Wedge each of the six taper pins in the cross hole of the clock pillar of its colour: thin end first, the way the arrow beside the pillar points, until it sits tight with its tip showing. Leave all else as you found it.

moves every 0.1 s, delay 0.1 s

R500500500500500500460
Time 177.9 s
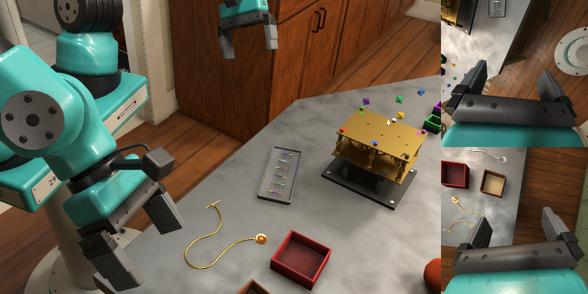C540 R477607328551578464465480408094 L513609460518584449414539532094

R502499503499496499460
R505498509496490497460
R508499514494484496460
R510500518494479496460
R511500519493477496460
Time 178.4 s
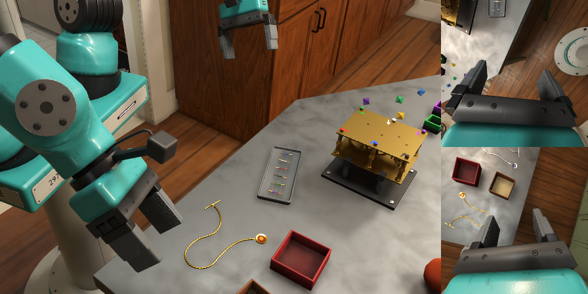C540 R481606334562573471486475404055 L513609460518584449414539532094

R511500519493477497460
R511501517494480498463
R509502514496482499500
R509501513496483500500
R509500513495483501500
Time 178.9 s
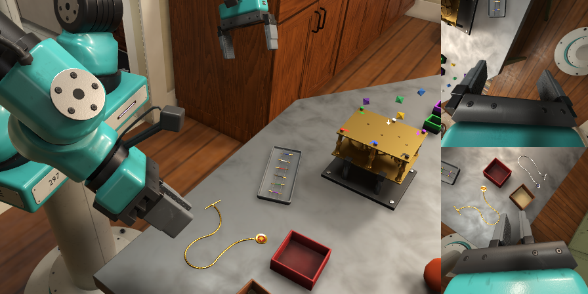C540 R486607343572568490521465409010 L513609460518584449414539532094

R508501513495483501500
R511502515494479501500
R515502519491474503500
R517502522488470504500
R518501522487469504500
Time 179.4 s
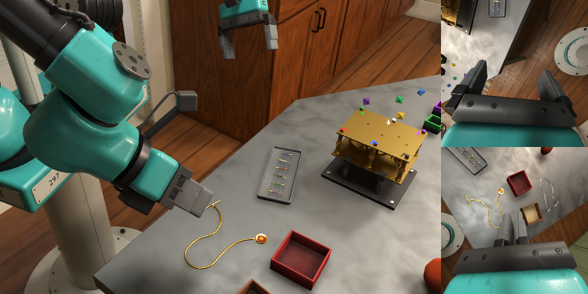C540 R493608352569572512559454433008 L513609460518584449414539532094

R520502523484468506500
R521502524481467507500
R523503525479466507500
R525505526477466507500
R526507526475467506500
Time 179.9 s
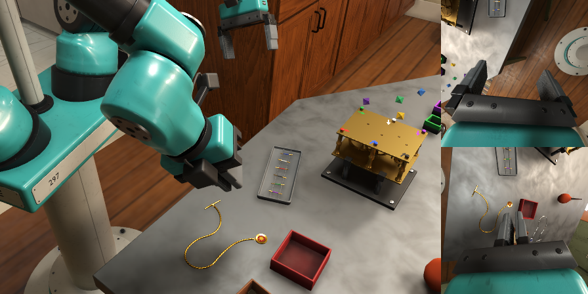C540 R505609366547586521588452501008 L513609460518584449414539532094

R528510527474467505500
R529513528474468504500
R529516528474468503500
R529519529475469502500
R530522530476470500500
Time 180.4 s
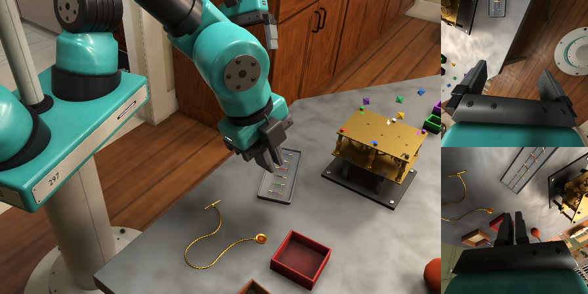C540 R519616380533594503571474565008 L513609460518584449414539532094

R528525531479471499500
R526529530482473499500
R518527520489481500500
R508520509495491501500
R502511502
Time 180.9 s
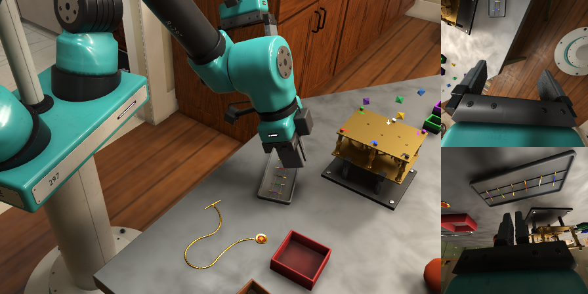C540 R532630394535593488533500594008 L513609460518584449414539532094

hold
hold
hold
R500506500
R501512501
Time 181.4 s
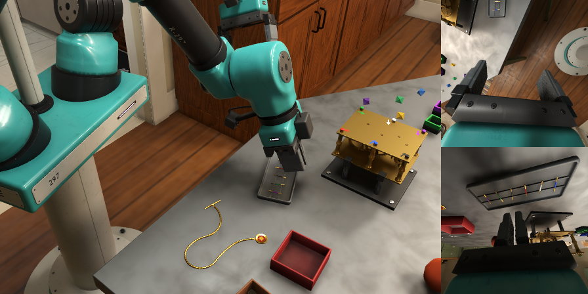C540 R532632394535593488533500594008 L513609460518584449414539532094

R501515501
R500514501
R500511500
R500506500
R500503500
